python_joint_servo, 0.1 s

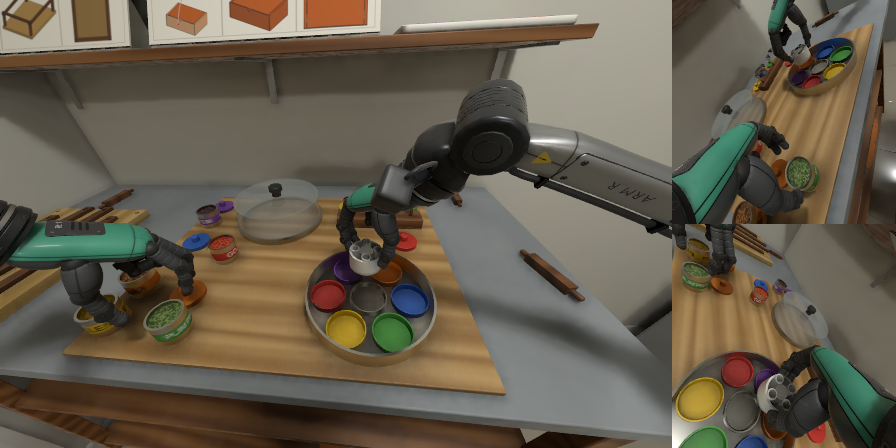R joints 106 40 -68 115 -102 74 -154, 516 -3 92, 2 1 -100, 66 75 2, 45, tips 15 16 124, 24 76 125, 6 75 125, -10 42 57, -22 42 51. L joints 96 107 -58 136 111 -63 -9, 412 283 84, 0 0 -100, -77 64 0, 59, tips 15 -10 125, 24 -84 126, 6 -84 125, -10 -41 66, -22 -40 60. Torso joints 94. Base. Camera 249 10 330, 81 10 -58, 10 -99 -4
right.servo_j([1.847, 0.694, -1.194, 2.013, -1.782, 1.299, -2.680])
right.gripper.move(0.045)
right.move_thumb(0.015, 0.016, 0.124)
right.move_index(0.024, 0.076, 0.125)
right.move_middle(0.006, 0.075, 0.125)
right.move_ring(-0.010, 0.042, 0.057)
right.move_little(-0.022, 0.042, 0.051)
left.servo_j([1.678, 1.865, -1.018, 2.382, 1.943, -1.095, -0.150])
left.gripper.move(0.059)
left.move_thumb(0.015, -0.010, 0.125)
left.move_index(0.024, -0.084, 0.126)
left.move_middle(0.006, -0.084, 0.125)
left.move_ring(-0.010, -0.041, 0.066)
left.move_little(-0.022, -0.040, 0.060)
torso.move(0.094)
base.move(0.000, 0.000, 0.000)

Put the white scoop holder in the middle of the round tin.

right.servo_j([1.828, 0.738, -1.187, 2.108, -1.777, 1.300, -2.647])
right.gripper.move(0.030)
right.move_thumb(0.016, 0.034, 0.122)
right.move_index(0.023, 0.066, 0.124)
right.move_middle(0.006, 0.066, 0.123)
right.move_ring(-0.010, 0.044, 0.056)
right.move_little(-0.021, 0.041, 0.052)
left.servo_j([1.678, 1.862, -1.016, 2.380, 1.942, -1.097, -0.149])
left.move_middle(0.006, -0.085, 0.125)
left.move_ring(-0.011, -0.041, 0.066)
left.move_little(-0.021, -0.040, 0.060)
